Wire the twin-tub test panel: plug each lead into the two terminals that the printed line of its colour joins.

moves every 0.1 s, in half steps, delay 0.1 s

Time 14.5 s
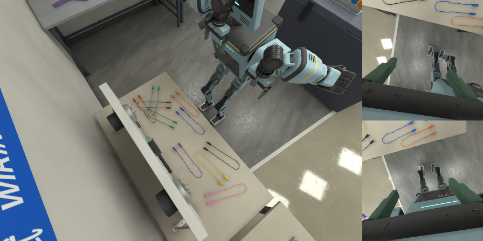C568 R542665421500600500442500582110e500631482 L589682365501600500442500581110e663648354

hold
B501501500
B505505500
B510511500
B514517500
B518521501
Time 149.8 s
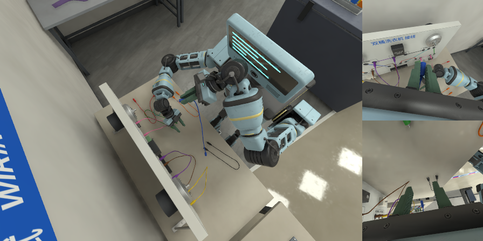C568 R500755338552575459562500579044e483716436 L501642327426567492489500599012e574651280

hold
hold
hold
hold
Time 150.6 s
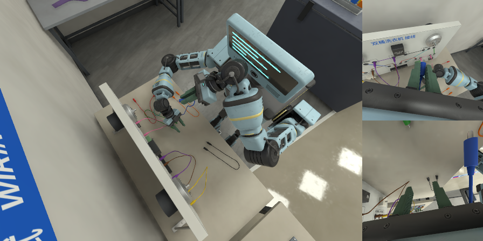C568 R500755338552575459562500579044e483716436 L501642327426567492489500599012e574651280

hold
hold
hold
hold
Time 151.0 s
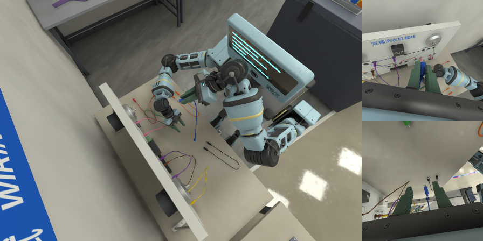C568 R500755338552575459562500579044e483716436 L501642327426567492489500599012e574651280

hold
hold
hold
hold
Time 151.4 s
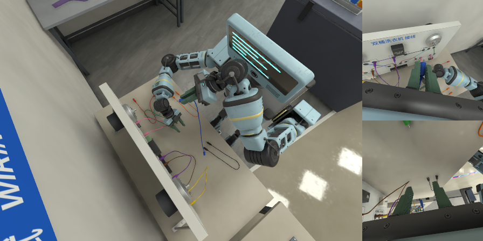C568 R500755338552575459562500579044e483716436 L501642327426567492489500599012e574651280

hold
hold
hold
hold
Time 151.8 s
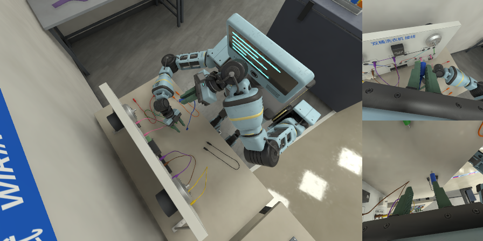C568 R500755338552575459562500579044e483716436 L501642327426567492489500599012e574651280

hold
hold
hold
hold
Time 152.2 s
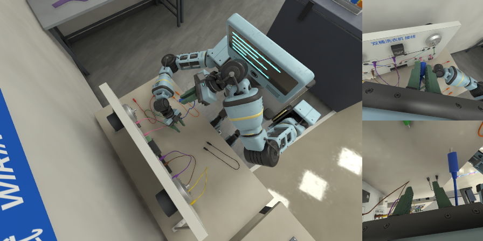C568 R500755338552575459562500579044e483716436 L501642327426567492489500599012e574651280

hold
hold
hold
hold
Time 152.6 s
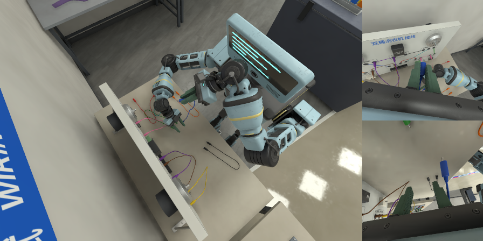C568 R500755338552575459562500579044e483716436 L501642327426567492489500599012e574651280

hold
hold
hold
hold
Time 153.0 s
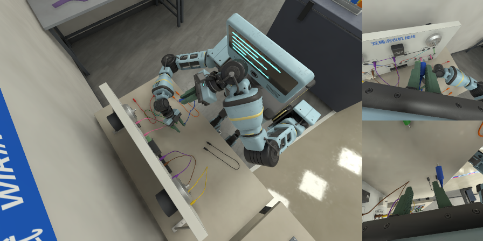C568 R500755338552575459562500579044e483716436 L501642327426567492489500599012e574651280

hold
hold
hold
hold
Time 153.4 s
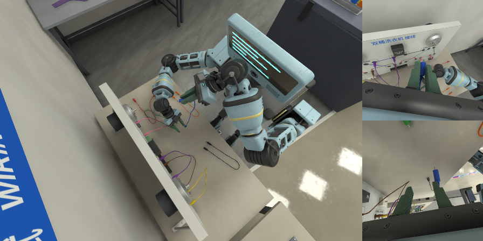C568 R500755338552575459562500579044e483716436 L501642327426567492489500599012e574651280

hold
hold
hold
hold
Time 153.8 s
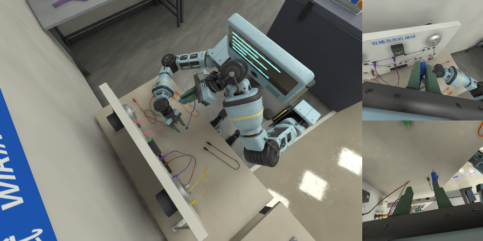C568 R500755338552575459562500579044e483716436 L501642327426567492489500599012e574651280

hold
hold
hold
hold
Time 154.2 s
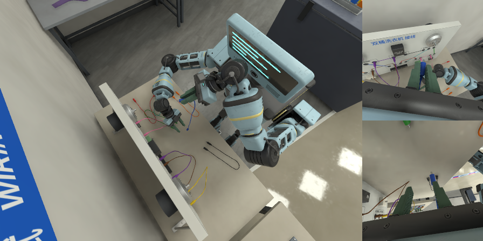C568 R500755338552575459562500579044e483716436 L501642327426567492489500599012e574651280

hold
hold
hold
hold
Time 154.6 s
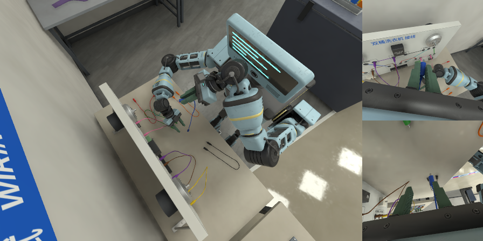C568 R500755338552575459562500579044e483716436 L501642327426567492489500599012e574651280

hold
hold
hold
hold
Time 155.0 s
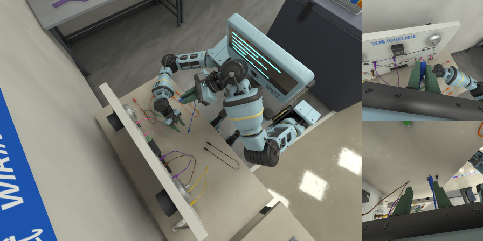C568 R500755338552575459562500579044e483716436 L501642327426567492489500599012e574651280

hold
hold
hold
hold
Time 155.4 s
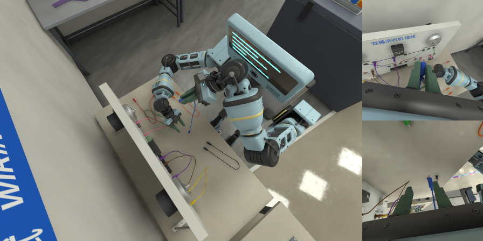C568 R500755338552575459562500579044e483716436 L501642327426567492489500599012e574651280

hold
hold
hold
hold
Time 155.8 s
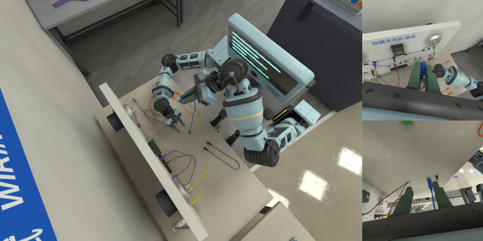C568 R500755338552575459562500579044e483716436 L501642327426567492489500599012e574651280

hold
hold
hold
hold
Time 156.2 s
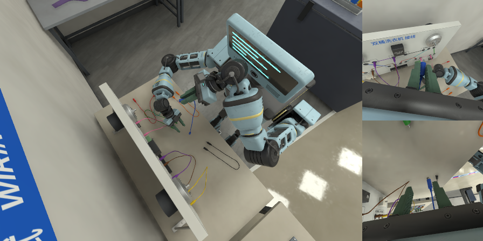C568 R500755338552575459562500579044e483716436 L501642327426567492489500599012e574651280

hold
hold
hold
hold
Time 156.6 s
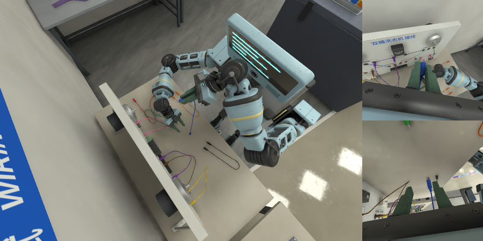C568 R500755338552575459562500579044e483716436 L501642327426567492489500599012e574651280

hold
hold
hold
hold
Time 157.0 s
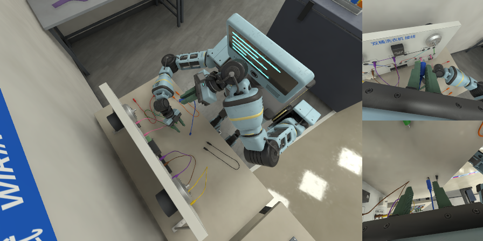C568 R500755338552575459562500579044e483716436 L501642327426567492489500599012e574651280

hold
hold
hold
hold
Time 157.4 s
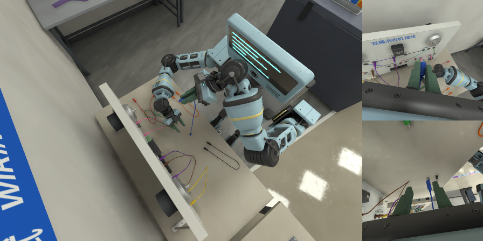C568 R500755338552575459562500579044e483716436 L501642327426567492489500599012e574651280

hold
hold
R519518495501500502500
R540534485504500505500
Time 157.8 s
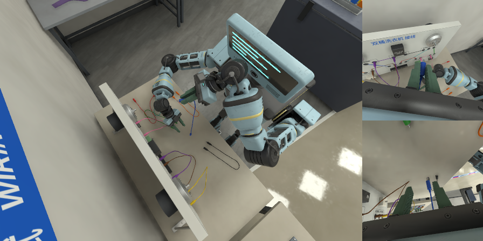C568 R500755338552575459562500579044e483716436 L501642327426567492489500599012e574651280

R555536478505500506500
R557528474505500506500
R546520478504500505500 L500500500
R532510482
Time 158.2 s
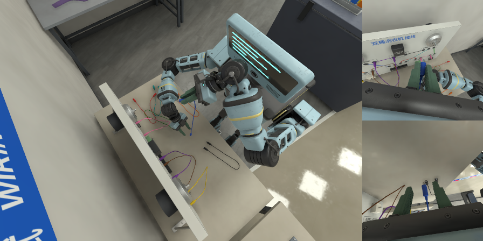C568 R511762333549578461562500579044e483720431 L501642327426567492489500599012e574651280

R515504490
hold
hold
hold
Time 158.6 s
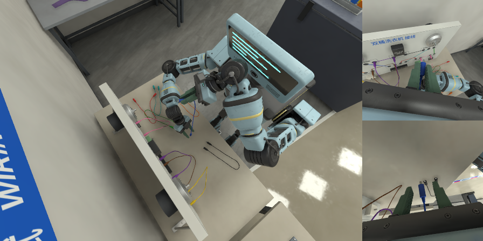C568 R515764331549579462562500579044e483721428 L501642327426567492489500599012e574651280

R503498497
R505496493501500502460
R503496495501500502460
R500498497500500500462
